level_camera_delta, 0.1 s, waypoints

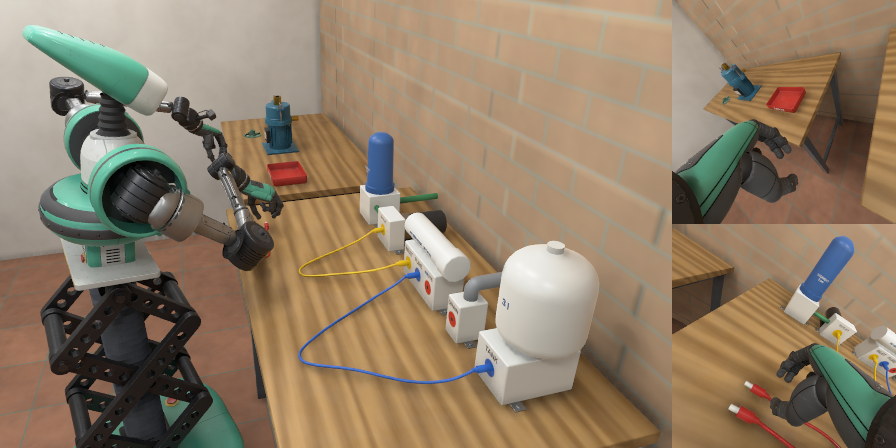R -224 731 1521, 4 99 14, 97 -7 23, 30, tips 15 24 124, 24 69 125, 6 70 125, -10 40 66, -21 39 60. L -417 643 1791, 13 99 -6, -42 0 -91, 30, tips 15 -24 124, 24 -69 125, 6 -69 125, -10 -40 66, -21 -39 60. Base. Camera 793, 0 45 89, 100 1 0

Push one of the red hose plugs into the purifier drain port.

R490510511497503501499t500500500i500500500m500500500r500500500l500500500 L500500500500500500501t500500500i500498500m500499500r500500499l500500500 B500501500
